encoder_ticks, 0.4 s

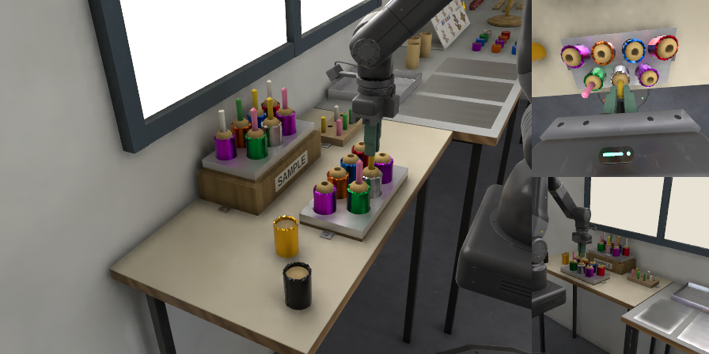R joints -11 19 116 0 45 11, 382 -4 133, 0 0 -100, 0 -100 0, 11. Torso joints 424. Base. Camera 60 863 607, 48 -72 -50, -85 -52 -7
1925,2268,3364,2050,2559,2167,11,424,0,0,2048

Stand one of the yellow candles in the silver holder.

1925,2288,3375,2050,2527,2168,22,424,0,0,2048
